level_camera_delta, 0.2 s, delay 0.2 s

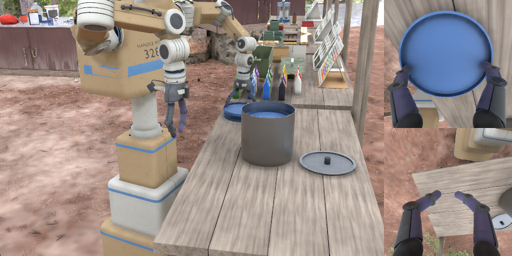R -58 471 1204, 0 100 0, 42 0 91, 27, tips 0 -22 146, 0 21 146. L 219 683 2007, -3 100 1, 87 3 -49, 126, tips 0 76 143, 0 -83 141. Base. Camera 722, -1 36 93, 100 3 0

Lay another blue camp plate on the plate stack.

R500500500500500500501t500500500i500499500 L507461482500498500499t500512494i500482488 B500500500
